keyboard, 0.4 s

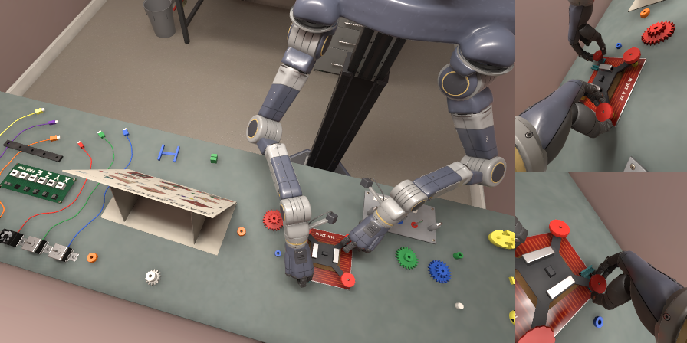R 156 875 137, 0 100 0, 20 0 -98, 35, tips 15 21 124, 24 71 125, 6 72 125, -9 40 59, -21 39 53. L 329 875 224, 1 100 0, 75 -1 66, 35, tips 16 -21 124, 24 -71 125, 6 -71 125, -10 -40 60, -21 -40 54. Base. Camera 921, 3 88 47, 100 -3 0

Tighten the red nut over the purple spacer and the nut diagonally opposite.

R> s1 e39 x15 thumb 1 1 -1 ring 0 1 -1 little 0 1 -1 L> d1 f1 e39 x15 ring 0 -1 -2 little 0 -2 -3
